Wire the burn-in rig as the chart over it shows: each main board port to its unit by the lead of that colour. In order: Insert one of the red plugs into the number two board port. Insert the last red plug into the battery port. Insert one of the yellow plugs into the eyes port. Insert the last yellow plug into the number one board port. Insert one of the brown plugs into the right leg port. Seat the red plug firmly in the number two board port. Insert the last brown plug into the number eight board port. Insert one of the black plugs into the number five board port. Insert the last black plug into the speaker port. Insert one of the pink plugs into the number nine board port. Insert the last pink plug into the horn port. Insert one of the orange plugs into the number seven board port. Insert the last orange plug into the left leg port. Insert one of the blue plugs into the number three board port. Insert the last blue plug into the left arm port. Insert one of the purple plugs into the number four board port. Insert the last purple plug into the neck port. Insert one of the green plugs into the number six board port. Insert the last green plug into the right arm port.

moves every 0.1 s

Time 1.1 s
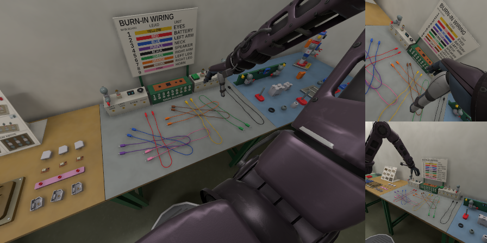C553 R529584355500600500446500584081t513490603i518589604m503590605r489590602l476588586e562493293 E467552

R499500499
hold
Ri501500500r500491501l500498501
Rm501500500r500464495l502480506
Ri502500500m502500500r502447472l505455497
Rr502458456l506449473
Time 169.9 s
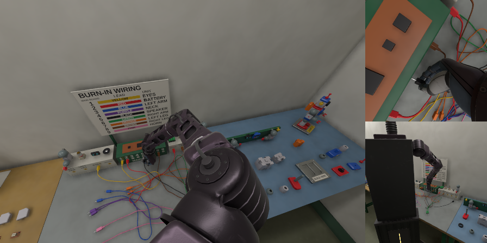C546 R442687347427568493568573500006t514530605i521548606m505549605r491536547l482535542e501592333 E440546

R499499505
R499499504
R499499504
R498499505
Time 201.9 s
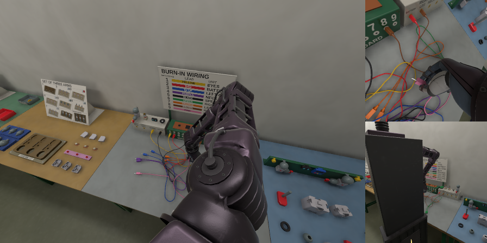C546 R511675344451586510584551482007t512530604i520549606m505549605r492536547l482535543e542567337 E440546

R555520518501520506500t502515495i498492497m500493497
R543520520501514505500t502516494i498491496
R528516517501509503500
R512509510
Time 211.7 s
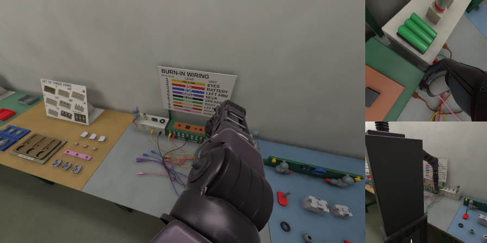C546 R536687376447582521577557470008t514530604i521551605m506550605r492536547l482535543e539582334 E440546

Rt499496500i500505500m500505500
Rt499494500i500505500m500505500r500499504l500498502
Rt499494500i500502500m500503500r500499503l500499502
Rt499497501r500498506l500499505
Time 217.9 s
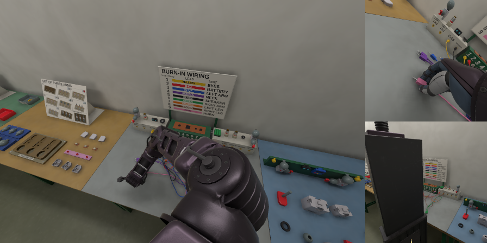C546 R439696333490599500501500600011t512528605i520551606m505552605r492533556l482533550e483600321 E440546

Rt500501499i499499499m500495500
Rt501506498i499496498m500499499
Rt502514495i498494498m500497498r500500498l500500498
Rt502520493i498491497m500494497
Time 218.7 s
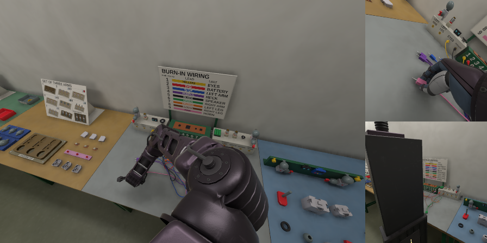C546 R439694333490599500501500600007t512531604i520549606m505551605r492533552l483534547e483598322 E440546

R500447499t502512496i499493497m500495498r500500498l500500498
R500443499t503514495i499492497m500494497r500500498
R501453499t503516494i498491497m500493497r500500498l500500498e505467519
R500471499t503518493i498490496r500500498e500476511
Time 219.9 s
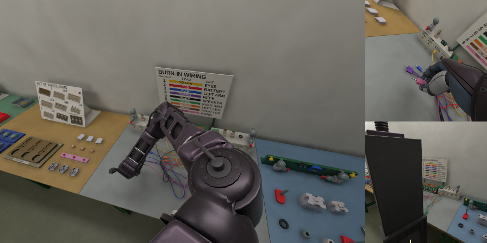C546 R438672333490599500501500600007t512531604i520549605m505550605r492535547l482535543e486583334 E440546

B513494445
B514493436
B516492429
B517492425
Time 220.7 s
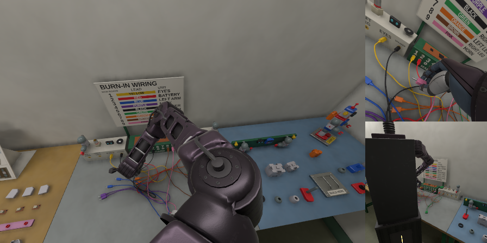C546 R439672333490599500501500600007t512531604i520549605m505550605r492535547l482535543e487583333 E440546

B510495455
B507497469
B504499485
hold
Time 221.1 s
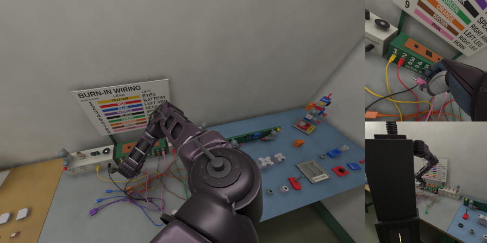C546 R438672333489599500501500600007t512531604i520549605m505550605r492535547l482535543e486583332 E440546

hold
hold
hold
R512500502495506500500
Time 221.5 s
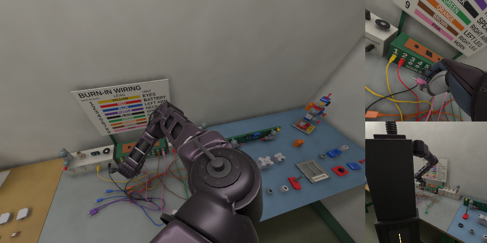C546 R438672333490599500501500600007t512531604i520549605m505550605r492535547l482535543e486583333 E440546

R524500503489512501500
R537499506483518502500
R546499507481521503500
R552499508481524504500m500494497r500501500
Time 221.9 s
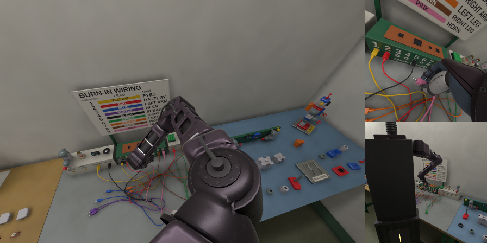C546 R451672335485598484522519596007t512531604i520549605m505550605r492535547l482535543e499580338 E440546

R556500508483526505500
R558500508486528505500t502513495i499492497
R562500508490529504500t501512496i499493498m500495498
R562500507494530503500
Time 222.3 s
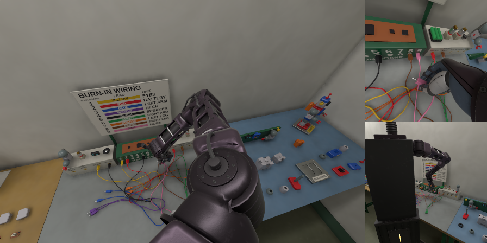C546 R473672337470592473552539576007t512531604i520549605m505550605r492536547l482535543e520576340 E440546

R563500507496530502500
R563501507499530499500
R563501507501530496500
R562504506504528492500
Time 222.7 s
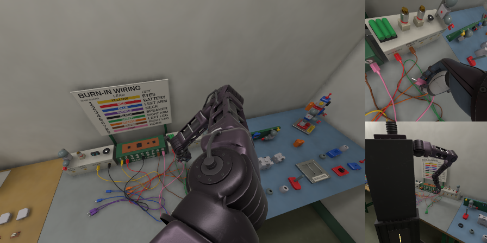C546 R497672341462591485578540548007t512531604i520549606m505550605r492536547l482535543e536571339 E440546

R560508507505526488500
R558514508506523484500
R554518509505521481500e490511501
R542521512504516481500t502514495i499492497m500494497
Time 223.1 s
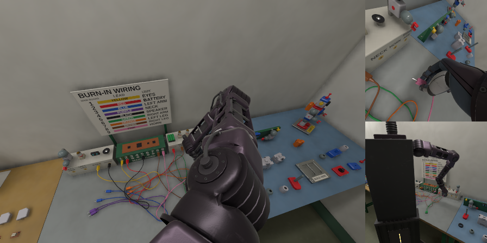C546 R521677344478597502595521522007t512530604i520549606m505550605r492536547l482535543e538572338 E440546

R528520516503511485500t502515495i498491497m500493497
R514514511502505491500t503517493i498490496m500492496
R505506505
R500500500500500499500t502514495i498492497m500494497
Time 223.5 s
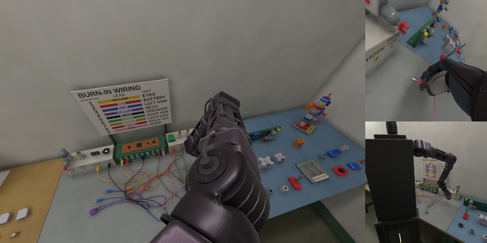C546 R529683349492599506599507512006t512531604i520549605m505550604r492536547l482535543e533577338 E440546

Rt502512496i498493498m500495498
hold
hold
R497500509500501499500t502512496
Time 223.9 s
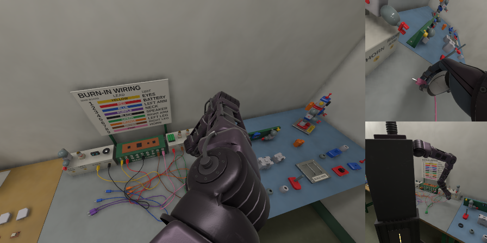C546 R529683349492599506599507512007t512530604i520549606m505550605r492536547l482535543e533577338 E440546

R495500522500502499500
R492500531500503499500
R492500534500503500500
R493500530500502500500t502514495i499491496m500494497
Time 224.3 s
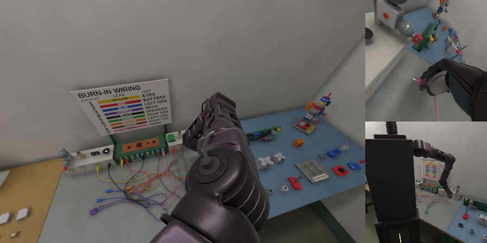C546 R527683359493600506599506509007t512530604i520549606m505550605r492536547l482535543e530578338 E440546

R495499524500502500500t502516494m500493497
R497499515t503517493i498490496
R498499506i497491497
Rt503516494
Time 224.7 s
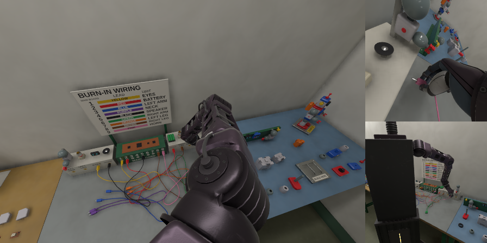C546 R526683366493600506600506507006t512531604i521549605m505550605r492536547l482535543e527580338 E440546

Rt502511497i498493498m500495498
Ri499492497
R500501500
R499504502501499500500t502512496
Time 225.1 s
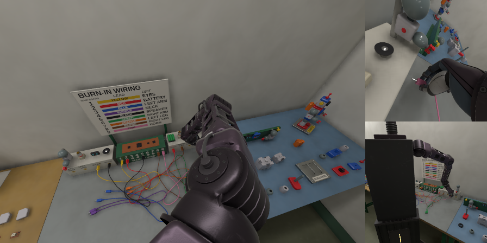C546 R526683366493600506600506507007t512530605i521548605m505550605r492536547l482535543e527580338 E440546

R498507504501498500500
R498507505
R498505504500498500500
R499502504
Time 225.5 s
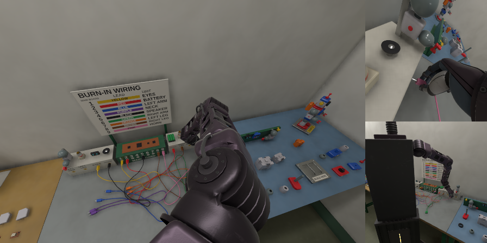C546 R525686368493600506599506509007t512530605i521548605m505550605r492536547l482535543e525582338 E440546

R499501504
R498500505
R498499504
R498499504
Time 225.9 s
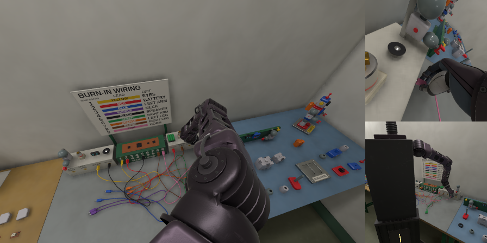C546 R525687370493600506599506510007t512530605i521548605m505550605r492536547l482535543e524584337 E440546

R498499504t503514495
R497499505t504515494i498492497m500493497
R496499505t505517493i497491496m500492496
Rt506516494i497490496m500491496
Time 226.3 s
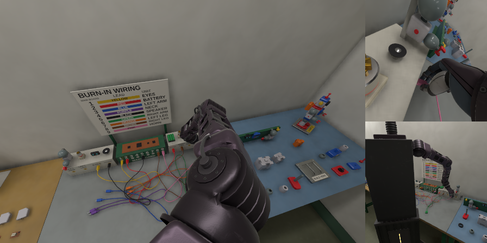C546 R525687371493600506599506510006t510531604i521549605m505552605r492536547l482535543e523584338 E440546

Rm500490495
R496499504
hold
hold
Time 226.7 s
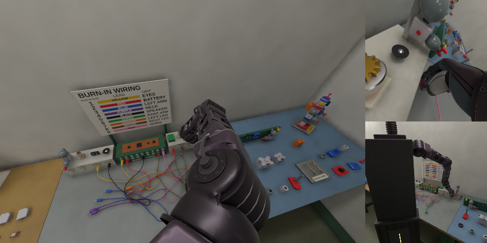C546 R524687372493600506599506510006t512531604i520549605m505550604r492536547l482535543e523584337 E440546

R499499499m500492497
Rt505526487i497484493m499487494
R499499500t507536478i496478489m499482491
R498499502t505530484i497482492m500486493
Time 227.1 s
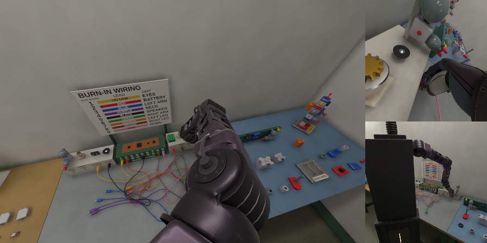C546 R524687372493600506599506510005t512532604i519549605m504550604r492536547l482535543e523584337 E440546

R497499504t505526487i498483493m501488494
R495500507t506530484i494482492m499485492
R492500508t506533481i492481491m498483491
R492501509t508536477i493479489m499481489
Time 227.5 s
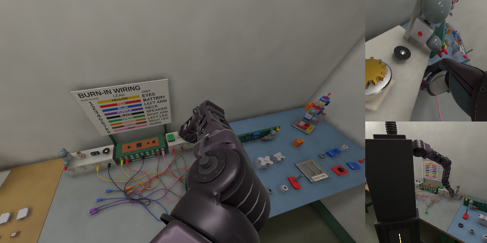C546 R524687373494600506599506510005t510532604i523548605m503550605r492536547l482535543e521585338 E440546

R491500508
R492498508t510535478i495477488
R493497508t508535477i496478489m500481489
R495498507
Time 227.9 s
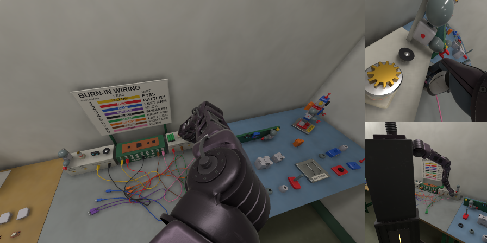C546 R523686375493600506599506509005t511533603i520550606m504551605r492536547l482535543e520586338 E440546

R497499506
R497500505
R497500504
hold
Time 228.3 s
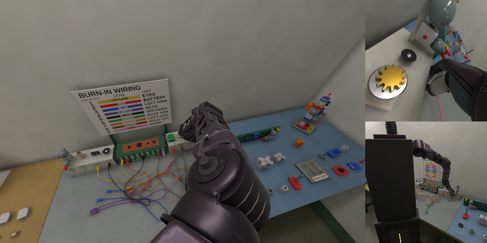C546 R523687375493600506599506509005t508533603i519550606m506552605r492536547l482535543e520586337 E440546

Rt512535477
hold
hold
R499499500
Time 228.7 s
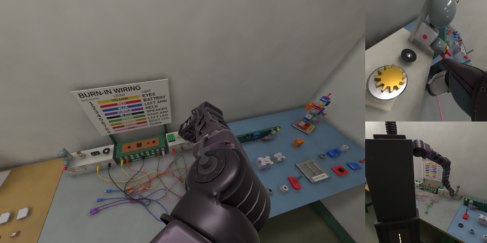C546 R523687375493600506599506510005t508533603i519550606m506552605r492536547l482535543e520586337 E440546

R501499497
R502499495
R502499493
R502499493
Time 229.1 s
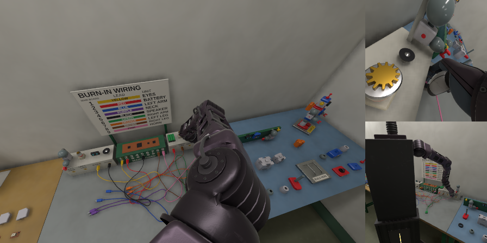C546 R524687373493600507599507510005t510533603i520550606m507552605r492536547l482535543e523585337 E440546

hold
hold
Rt510536476i496479490m497479488
hold
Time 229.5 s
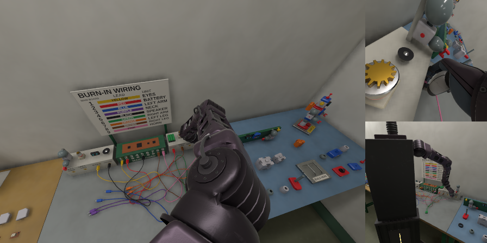C546 R524687373493599507599507510005t511533604i520549606m507552605r492536547l482535543e523584337 E440546

Rt505521491i498489496m498489495
Rt499500500i498500500m501500500
Rt498498500i498502500m501504501
Rt498497499i499504499m501506500
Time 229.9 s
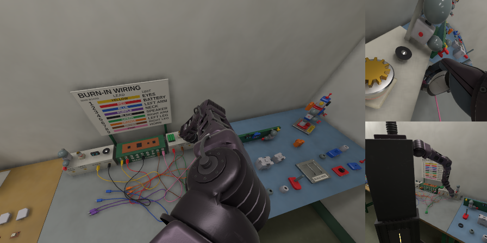C546 R524687372493600506599507510009t512530604i521551606m506552605r492536547l482535543e523584337 E440546

Rt499491499i499507499m501509500r500500501l500500501
Rt500490500m500504500r500500503l500498504
Rt501493500i499503500m499500500r500499503l500499503
Rt501498501r500498505l501498504
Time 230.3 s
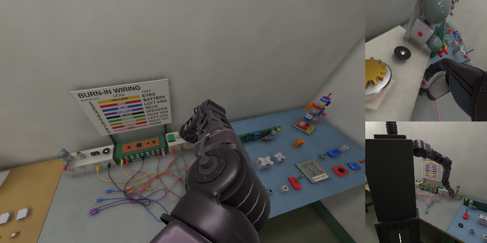C546 R524687372493600506599506510024t511521604i520557605m506558605r492536550l482534546e523584337 E440546

R500497498r500499503l501499503
R500494496r500500503
R503487489t501501500r500500502
R506478478i501500500l500500501
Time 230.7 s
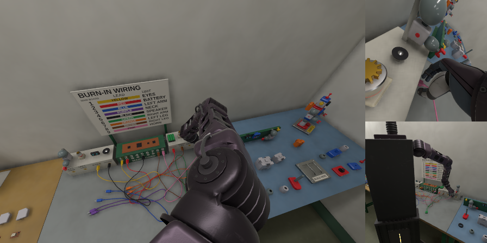C546 R525684371493600506599506510023t512521604i519557605m505557605r492535554l482533549e525582338 E440546

R510472466r500500501l500500501
R512472459r500500501
R511476459
R509482463r500499501
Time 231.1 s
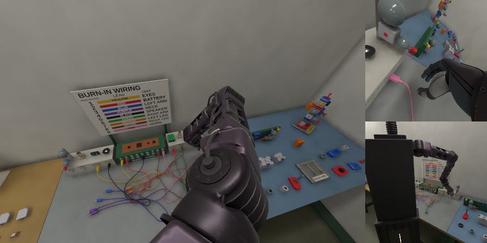C546 R528674357493600507599506510023t513522604i520557605m505557605r492534555l482533550e537571338 E440546

R506489473
R503495486
hold
hold
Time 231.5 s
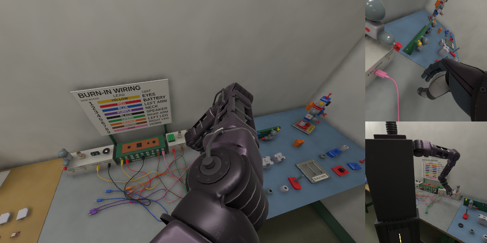C546 R530671350493600507599506510023t513522604i520557605m505557605r492534556l482533550e540569338 E440546

R497502509
R494505519501499500500
R492509529
R491512533501499501500
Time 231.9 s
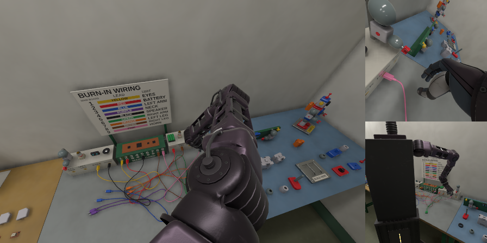C546 R529673357493599507599506511023t513522604i520557605m505557605r492534556l482533550e538570338 E440546

R490516534501499501500
R490520532e471521502
R491522525501499500500
R493521519
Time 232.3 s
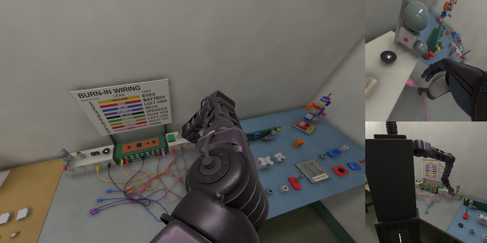C546 R525681369492599507599507512023t513522604i520557605m505557605r492533556l482533550e528578339 E440546

R496518510
R498514505
R499508501
R500503500501500500500
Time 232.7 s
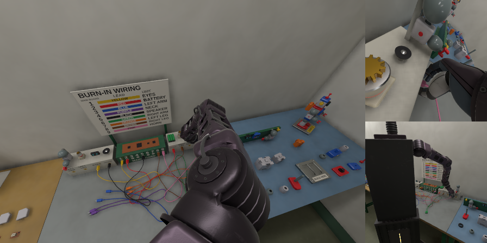C546 R524687373492599508599507512023t513522604i520557605m505557605r492533556l482533550e523584337 E440546

hold
R500499499
hold
hold
Rt500505500i500496500m500496500
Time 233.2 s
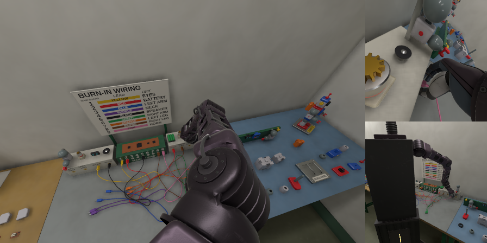C546 R524687373492599508599507512022t513522604i520557605m505557605r492533556l482533550e523584337 E440546

hold
Ri500495500m500496500
Rt500504500i500495500m500496500
Rt500504500i500495500m500496500
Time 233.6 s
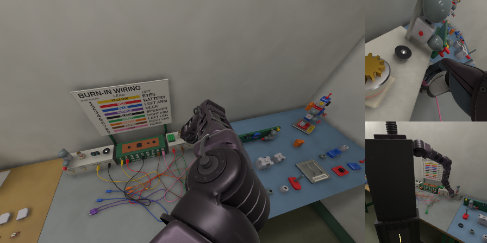C546 R524687373492599508599507512012t513527604i520551605m505552605r492533556l482533550e523584337 E440546

Rt500504500i500495500m500495500
Rt500499500i499495500m500497500
Rt500506498i499497499m500498499r500500499
Rt501514495i498495497m500496497r500500498l500500498
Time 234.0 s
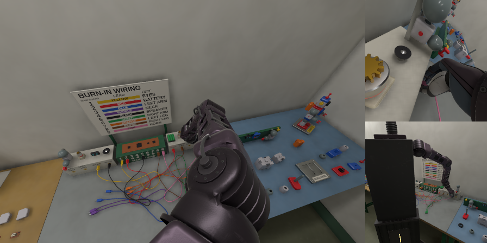C546 R524687373492599508599507512009t513527605i520548606m505549605r492533555l482533550e523584337 E440546

Rt502520492i498493496m499493496r500500497
Rt502518493l501500498
Rt502517494i499491497r500500498l501501498
Rt502516494r500500498
Rr500500498l500500498
hold
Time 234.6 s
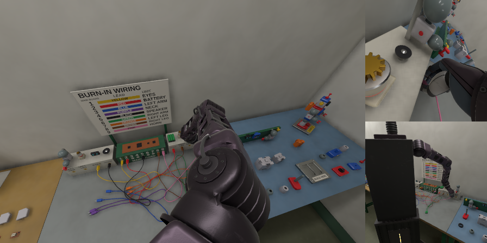C546 R524687373492599508599507512006t513530604i521549605m505549605r492533551l482534546e523584337 E440546

Rr500500498l500500498
Rt503526488i497486494m500488494
Rt506536478i495481490m499483490r500501498
R499499499t506536478i495480490m499483490l500501499
Rt506537477m498482490
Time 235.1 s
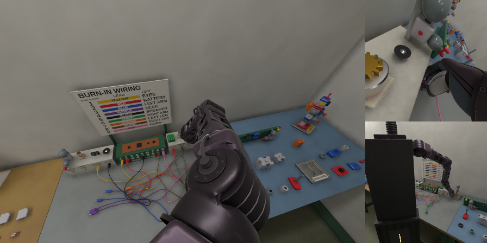C546 R524687373492599508599507512005t513531604i522548605m506548604r492534549l482534544e523584337 E440546

R498499501i494480490r499501499l500501499
R497499502
R496500503
R495501505
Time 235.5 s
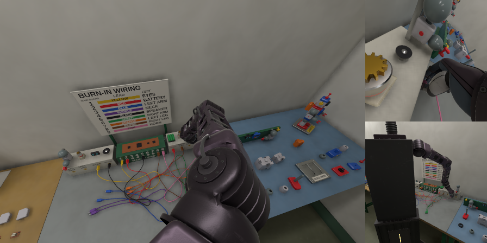C546 R524687373492599508599507512005t512531603i520549605m505548605r491535548l482535543e522585337 E440546

R494500506t507535478i496478489r500501499
R493499506
R494498506
R495497506
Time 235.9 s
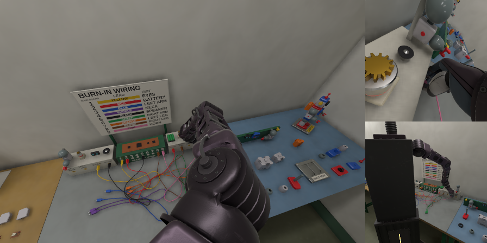C546 R523688374493599508599507512005t512532603i519549605m505549605r491536547l482535543e520586338 E440546

R496498507
R497499507t507536478i497479490m499481489
R497500507
hold
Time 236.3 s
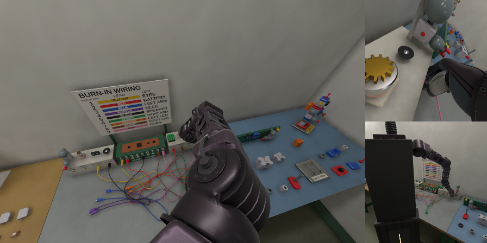C546 R523688375492599508599507512005t511532603i519549605m505549605r491536547l482535543e521586338 E440546

hold
R499499504
R500499501
R501499499
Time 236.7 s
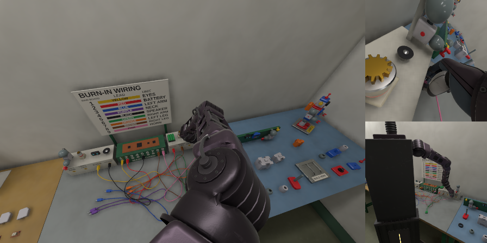C546 R524688374492599508599507512005t512532603i519549605m505549605r491536547l482535543e522585338 E440546

R501499497
R501499497
hold
hold
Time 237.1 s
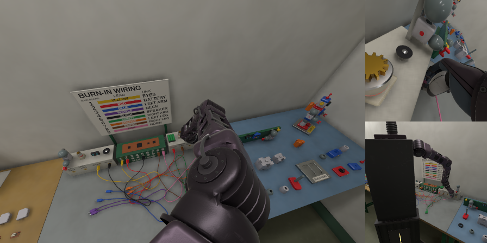C546 R524687373492599508599507512005t513531604i519549605m505548605r491536547l482535543e523584337 E440546

Rt504529485i498484493m499486492
Rt501511496i499494498m500495498
Rt500499500i499501500m500501500
Rt499497500i499503500m500503500
Rt499496500i499505500m500505500
